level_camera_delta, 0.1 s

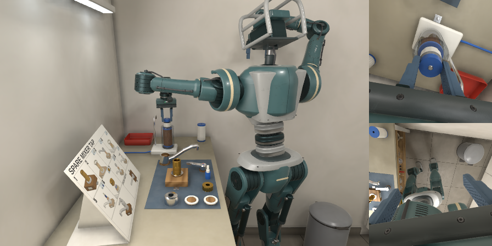R 411 37 1349, 0 100 0, 95 0 32, 110. L -107 372 1259, 0 100 0, -99 0 -10, 37. Base. Camera 570, -1 30 95, 100 2 0

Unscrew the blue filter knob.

R500500499 L500500498499446499463 B500500500
